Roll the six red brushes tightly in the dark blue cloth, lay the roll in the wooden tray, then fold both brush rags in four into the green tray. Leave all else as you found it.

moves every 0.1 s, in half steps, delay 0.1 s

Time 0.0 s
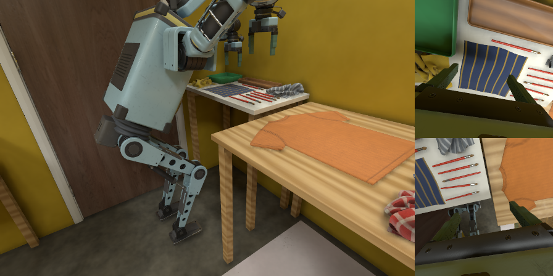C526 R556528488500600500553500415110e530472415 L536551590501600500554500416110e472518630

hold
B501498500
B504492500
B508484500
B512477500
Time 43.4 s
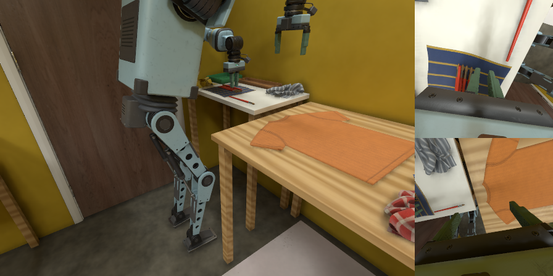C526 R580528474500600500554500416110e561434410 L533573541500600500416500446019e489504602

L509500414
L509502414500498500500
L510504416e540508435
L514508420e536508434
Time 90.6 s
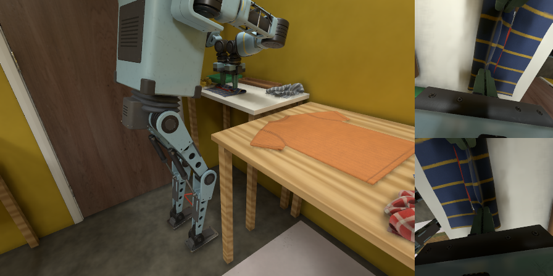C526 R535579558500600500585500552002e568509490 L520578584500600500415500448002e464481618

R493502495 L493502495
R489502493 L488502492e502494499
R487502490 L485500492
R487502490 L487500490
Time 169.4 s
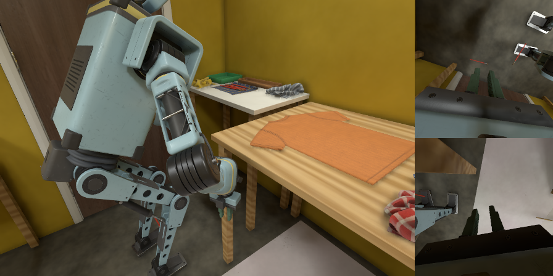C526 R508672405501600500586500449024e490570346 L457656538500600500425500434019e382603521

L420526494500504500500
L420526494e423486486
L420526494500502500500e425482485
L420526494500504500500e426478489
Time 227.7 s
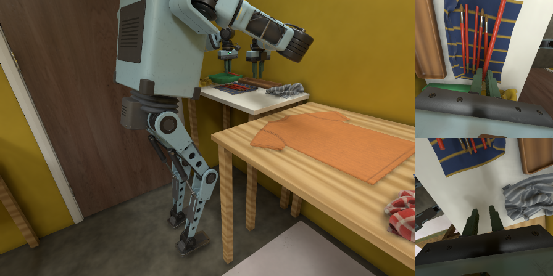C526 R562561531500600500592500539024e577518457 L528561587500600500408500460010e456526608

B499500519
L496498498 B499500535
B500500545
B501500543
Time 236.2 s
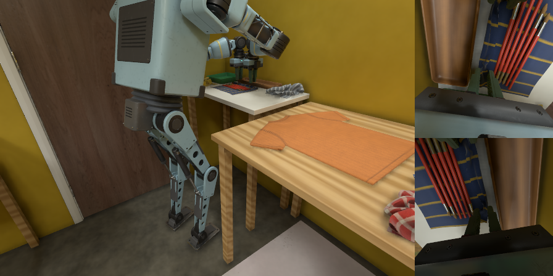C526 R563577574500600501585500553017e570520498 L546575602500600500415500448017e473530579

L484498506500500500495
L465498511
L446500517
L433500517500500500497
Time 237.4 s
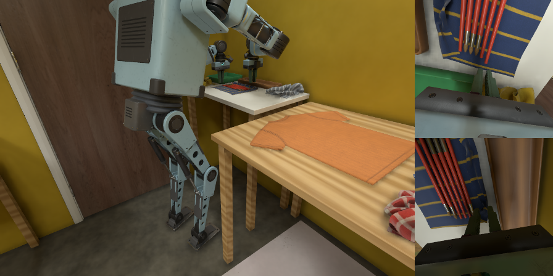C526 R563577574500600500585500553017e570520498 L517580605500600500415500448011e447548580

L508508488
L510504487
L508500488
L507496489
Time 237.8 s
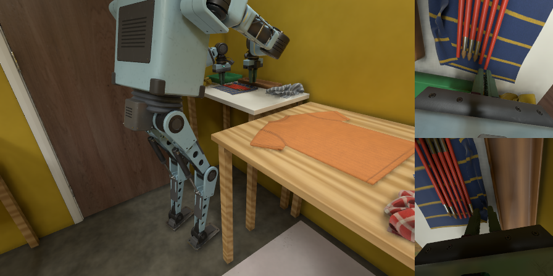C526 R563577574500600500585500553017e570520498 L519582602500600500415500448005e448548579

L503482495
L503468503500500500505
L521470516
L543482526500500500510
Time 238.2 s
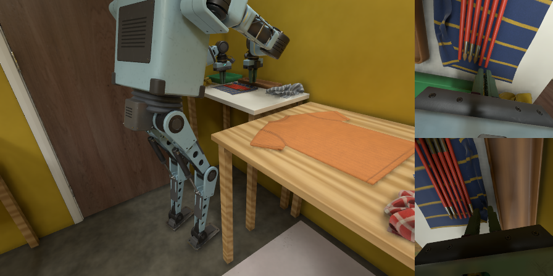C526 R563577574500600500585500553017e570520498 L520579602500600500415500448008e450547579

L558492532
L562498534500500500505
L553500526
L538500520
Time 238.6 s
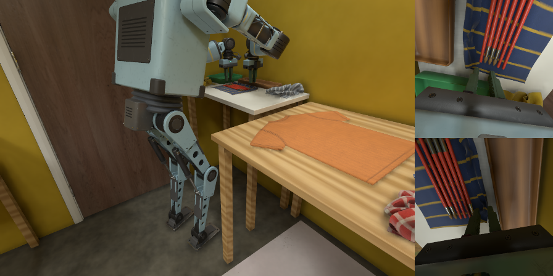C526 R563577574500600500585500553017e570519498 L531576608500600500415500448023e461539583

L520500512
hold
hold
hold
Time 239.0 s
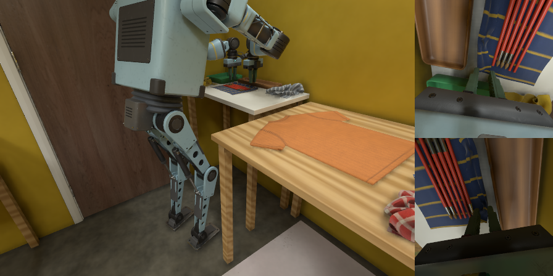C526 R563577574500600500585500553017e570520498 L537576611500600500415500448023e465534583

R501500489
R501498476500500500503
R500498463
R501498455500500500504
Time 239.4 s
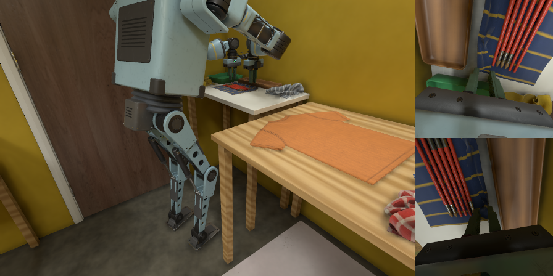C526 R563577571500600501585500553020e573520493 L537576611500600500415500448023e465534583

R501500460
R501500473
R500500484
hold
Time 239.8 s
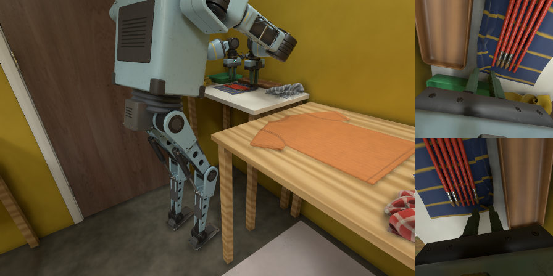C526 R563577564500600501585500553022e575522488 L537576611500600500415500448023e465534583

hold
hold
R501504502 L500502500
R501508502 L500506500
R500512500 L500510500
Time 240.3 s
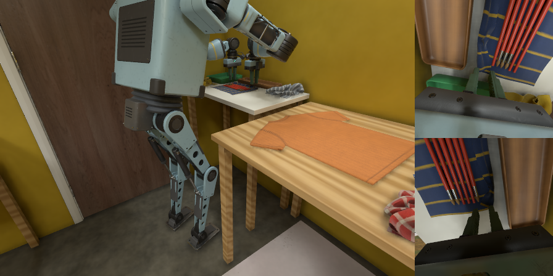C526 R564577563500600501585500553022e575522487 L537576611500600500415500448023e465534583

R500514500 L500512500
R500516500 L500514500
R500516500 L500514500
R500516500 L500514500
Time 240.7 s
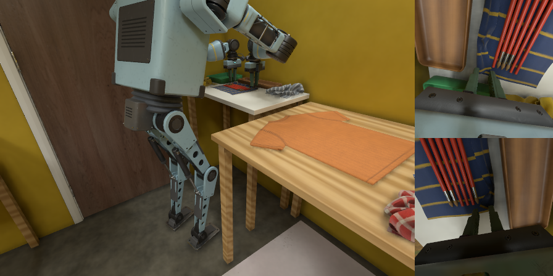C526 R564580563500600500585500553022e575523487 L537579611500600500415500448023e465535583

R500514500 L500514500
R500512500 L500510500
R500508500 L500506500
L500504500
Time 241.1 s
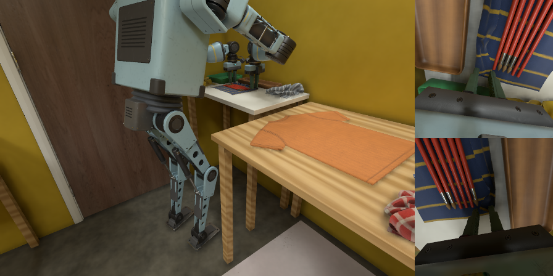C526 R564583563500600500585500553022e574524487 L537582611500600500415500448023e465535583

R500502500
hold
hold
R500500500500500500495 L501500502500500500495
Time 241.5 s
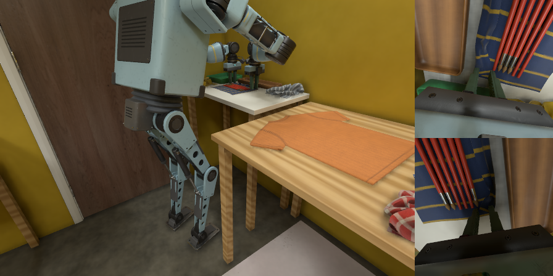C526 R563584563500600500585500553022e574524487 L537582611500600500415500448023e465535582

hold
hold
hold
R500498500500500500494 L500500500500500500496
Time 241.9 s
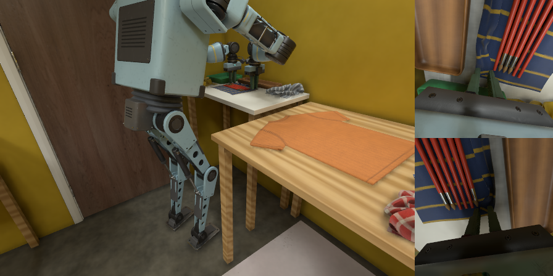C526 R563584563500600500585500553017e574524487 L537582611500600500415500448018e465535583

hold
hold
hold
R500500500500500500496 L500500500500500500495
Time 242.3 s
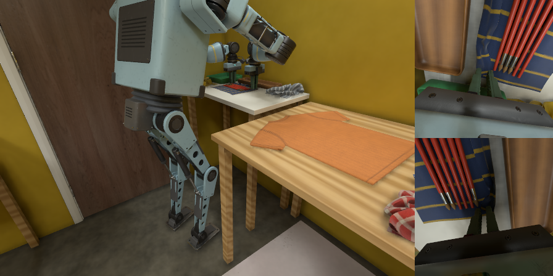C526 R563583563500600500585500553011e574524487 L537582611500600500415500448014e465535583

hold
R500502500500500500497 L500500500500500500497
hold
R500500500
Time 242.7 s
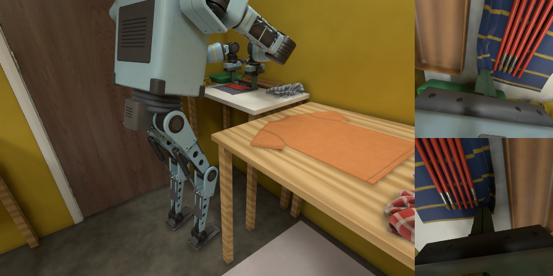C526 R563584563500600500585500553000e574524487 L537582611500600500415500448000e465535583

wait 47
L499498498
L499494498500500500508
L497492500
L497490500500500500508
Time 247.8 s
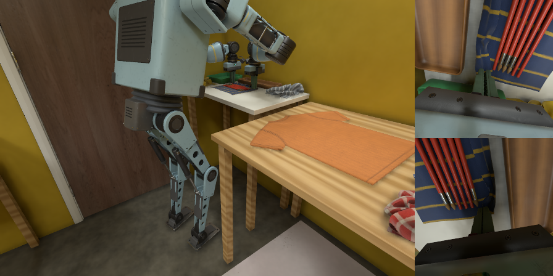C526 R563583563500600500585500553000e574524487 L536582611500600500415500448006e465535583

L496492498
L493492495500500500505
L492494494
L492496494498500501505
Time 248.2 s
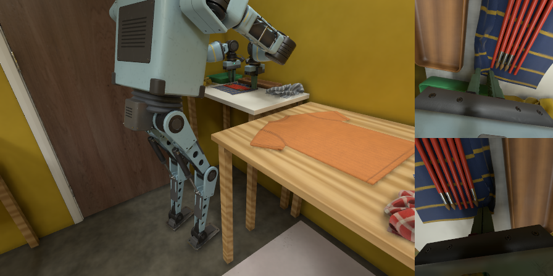C526 R563583563500600500585500553000e574524487 L535580610500600500415501448017e464536583

L491496495
L492496496500500500500
L492498496
L495498497
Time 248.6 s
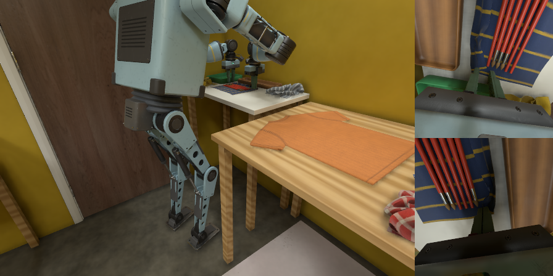C526 R563583563500600500585500553000e574524487 L534579609500600500415500448022e462537583

hold
L500500500500500500503
hold
hold
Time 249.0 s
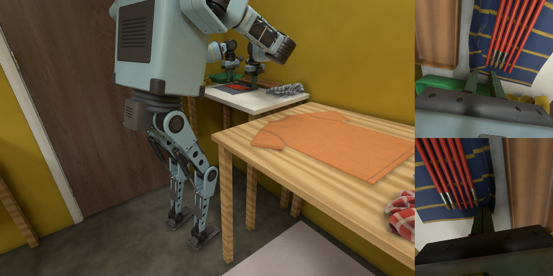C526 R563583563500600500585500553000e574524487 L533579609500600500415500448025e462538583

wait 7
L501502502
L501506502
L501508504
L501510504
L501512504
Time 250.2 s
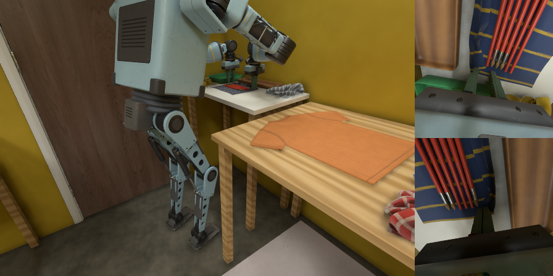C526 R563583563500600500585500553000e574524487 L533580609500600500415500448025e462538583

L503512503
L501510502
L500508500
hold
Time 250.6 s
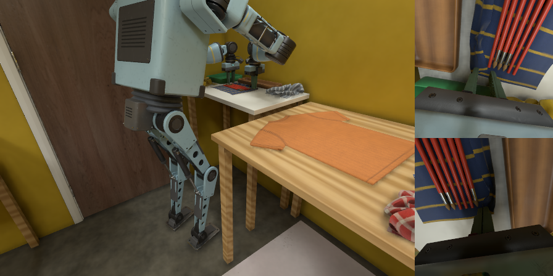C526 R563583563500600500585500553000e574524487 L534582610500600500415500448025e462538583

hold
hold
L500502500
hold
L500502500
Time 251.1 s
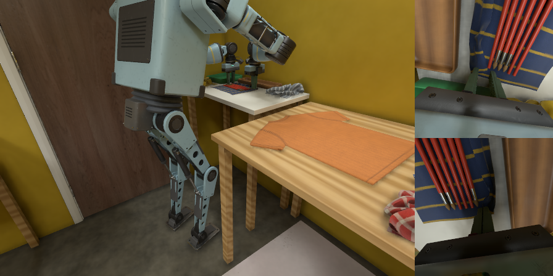C526 R563583563500600500585500553000e574524487 L533583610500600500415500448025e462538582

hold
hold
hold
L500502500
hold
hold
L500502500500500500494
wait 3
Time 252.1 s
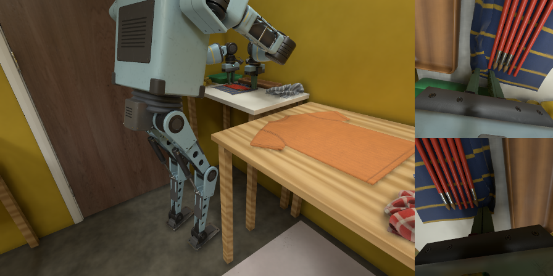C526 R563583563500600500585500553000e574524487 L534583610500600500415500448019e462538582

L500502500500500500497
hold
L500502500498500501496
hold
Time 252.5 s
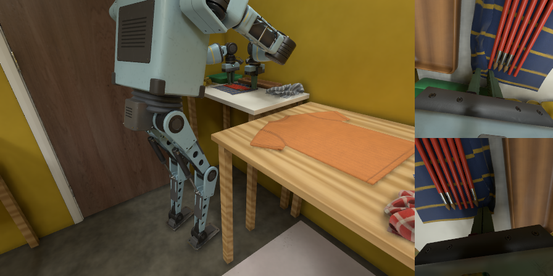C526 R563583563500600500585500553000e574524487 L534583610500600500415500448012e462538582

hold
L500502500500500500496
hold
L497502500500500500497
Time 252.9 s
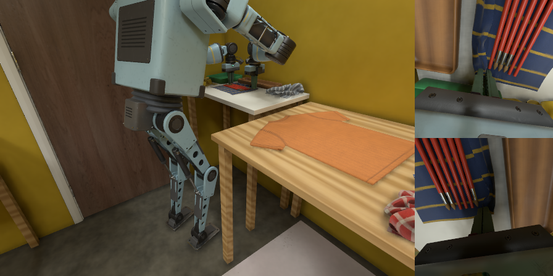C526 R563584563500600500585500553000e574524487 L534583610500600500415500448006e462538582

hold
hold
L500502500
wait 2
R500498500 L500498500
R500496500 L500496500
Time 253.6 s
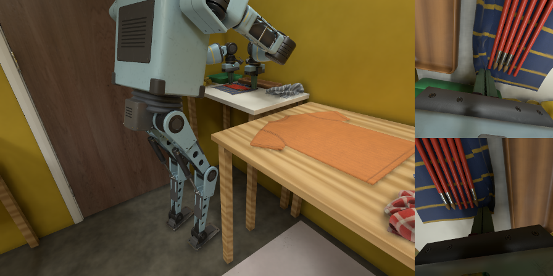C526 R563583563500600500585500553000e574524487 L534583610500600500415500448002e462538582

R502492499 L498492501
R500490497 L498488501
R499490498 L498486501
R497490497 L498486501
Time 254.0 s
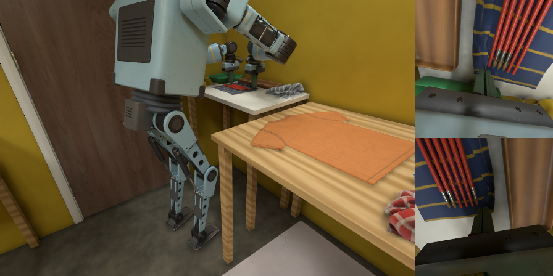C526 R563581563500600501585500553000e574524487 L533581610500600500415500448002e462538583

R499490496 L497488500
R499492496 L497488500
R499492496 L494490500
R498492494 L494490500
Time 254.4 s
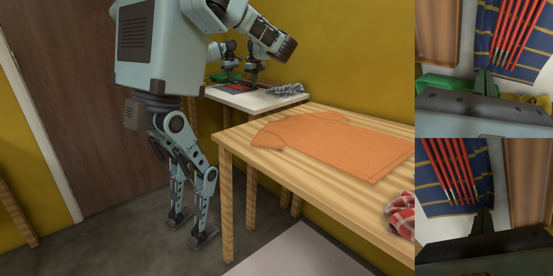C526 R563580562500600501585500553000e575523486 L533578610500600500415500448002e461538583

R498492494 L494490500
R498492494 L494490500
R498492494 L493490498
R499492496 L492490499
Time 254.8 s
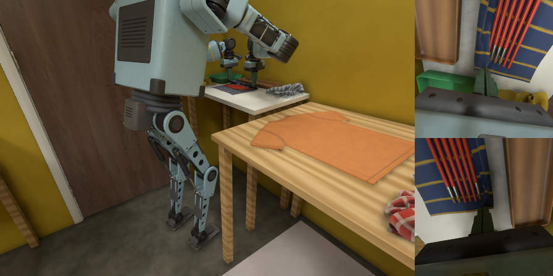C526 R563578561500600501585500553000e575523485 L531576610500600500415500448002e460538584

R499492496 L494492500
L497494500
R499498498
L498500501
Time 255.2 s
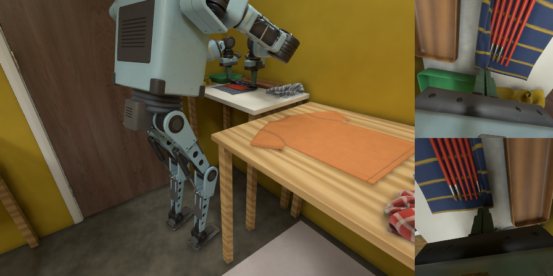C526 R562576560500600501585500553000e576522484 L530574610500600500415500448002e460538584

hold
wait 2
R497500497e504494502 L497500500
R493500495 L495500497
R491502495 L491500495
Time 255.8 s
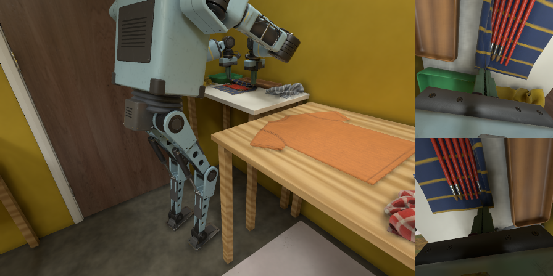C526 R562576560500600500585500553000e576522484 L530574610500600500415500448002e459539584

R488502492 L488500495
R487500490 L488502495
R487500490 L488502495
R487502490 L488502495
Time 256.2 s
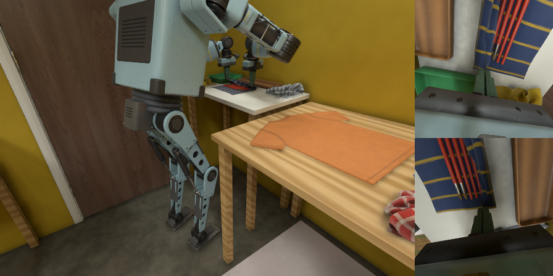C526 R559576558500600501585500553000e577522483 L527575609500600500415500448002e457540584

R487502490 L488500495
R487502490 L488500495
R487502490 L488502495
R485504492 L486504493e491512489
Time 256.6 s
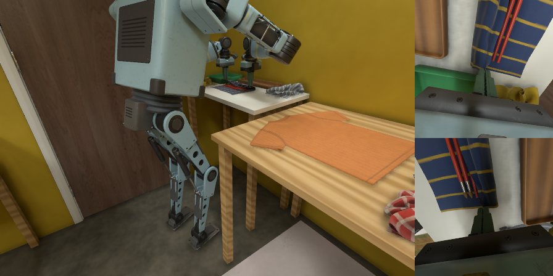C526 R556577556500600501585500553000e577523482 L524575607500600500415500448002e455542583

R485504492 L486504493
R485504492 L486504493
R488504492 L486504493
R486504493 L486504493
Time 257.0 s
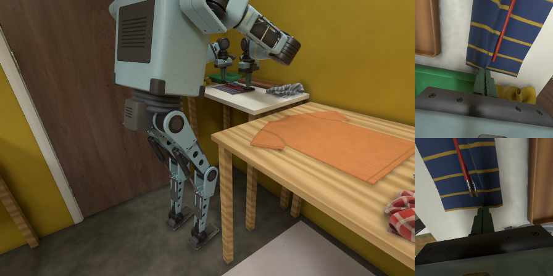C526 R553578554500600501585500553000e576525480 L521576606500600500415500448002e452545581

R485506492 L486506493
R485506492 L486508493
R486506493 L489506493
R486508493 L489506493
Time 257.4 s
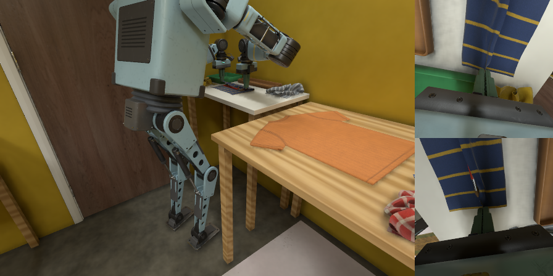C526 R550579552500600501585500553000e576526480 L518577604500600500415500448002e449547581

R486510493 L486510493
R489510493 L488510495
R491510495 L491510495
R492512496 L492512494
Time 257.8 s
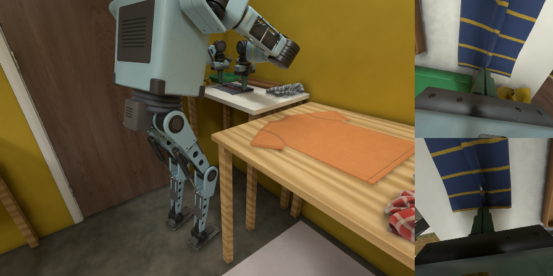C526 R547581551500600501585500553000e575528479 L516579603500600500415500448002e446549580

R492514496 L493514495
R495512497 L496512498
R499508498 L497510500
R500504500
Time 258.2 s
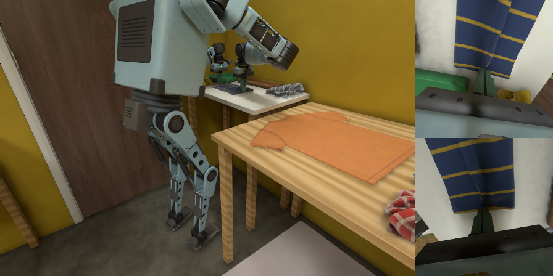C526 R546583550500600500585500553000e574529478 L515581602500600500415500448002e445550579

R500502500
hold
hold
R501502502 L501500502
R503504500 L503502503
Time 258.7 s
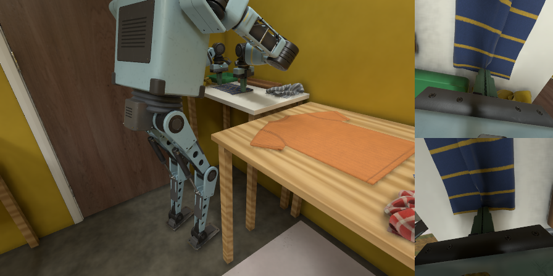C526 R546584550500600501585500553000e574529478 L515582602500600500415500448002e444550579

R503504500 L503504503
R506504500 L504504505
R507502502 L505502503
R508500504 L507500505
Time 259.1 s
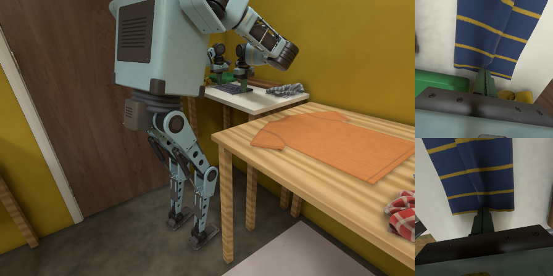C526 R547584550500600501585500553000e574529478 L515583603500600500415500448002e445549579

R508500504 L507500505
R508502504 L507500505
R507502505 L505500503
R507500505 L505500503
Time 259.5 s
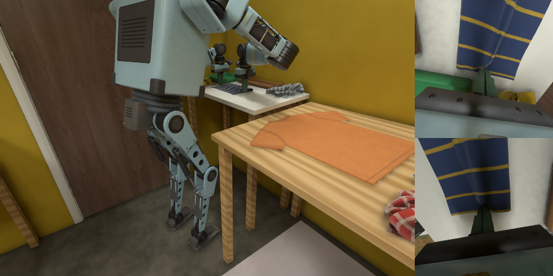C526 R548584551500600501585500553000e574528479 L517583604500600500415500448002e446549580

R508500504 L508500504
R508502504 L508500504
R505502503 L505500503
R503500503
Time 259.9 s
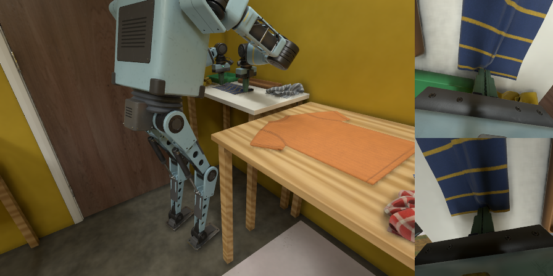C526 R550584552500600501585500553000e574528479 L518583605500600500415500448002e447548580

hold
hold
hold
hold
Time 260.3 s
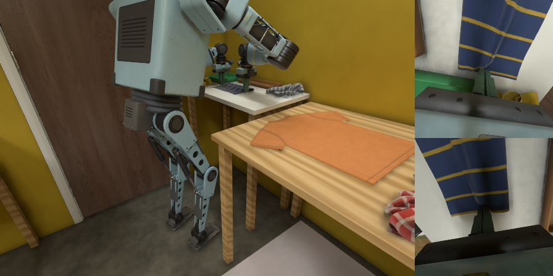C526 R550584552500600500585500553000e574528479 L518582605500600500415500448002e448548580

hold
R499502498 L497500500
R495500497 L495500497
R493500495 L493498495
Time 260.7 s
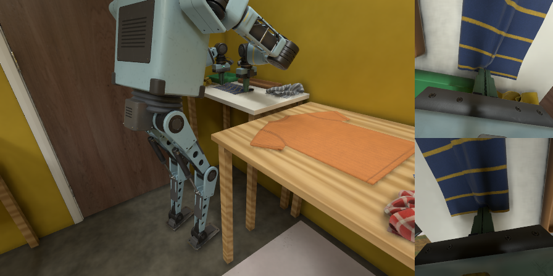C526 R550584552500600501585500553000e574528479 L518582605500600500415500448002e447548580

R493500495 L491498495
R493500495 L491500495
R495500497 L495500497
R496500498 L496500498
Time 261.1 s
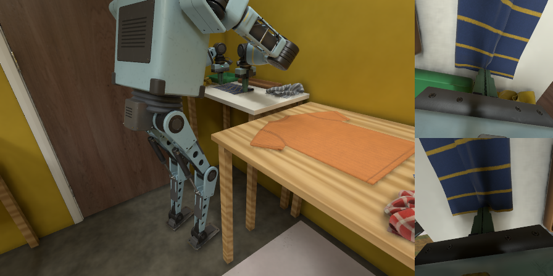C526 R548584551500600501585500553000e574528479 L516582604500600500415500448002e446549580

hold
hold
hold
R500500500500500500513 L500500500500500500511
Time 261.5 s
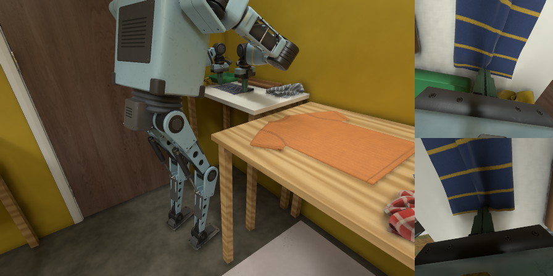C526 R548584551500600501585500553000e574528478 L516582603500600500415500448002e445549579

hold
hold
hold
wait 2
R500494500 L500494500
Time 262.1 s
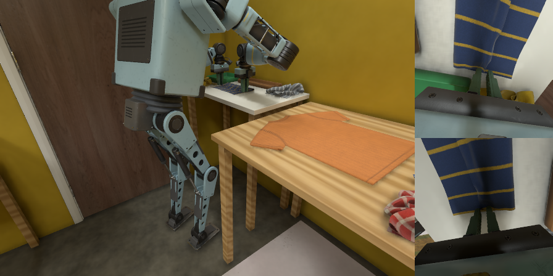C526 R548584551500600501585500553013e574528478 L516582603500600500415500448013e445549579

R499486498 L500486500
R500478500 L500478500
R500474503499500498513 L503474497500500500513
R499474511 L510476494
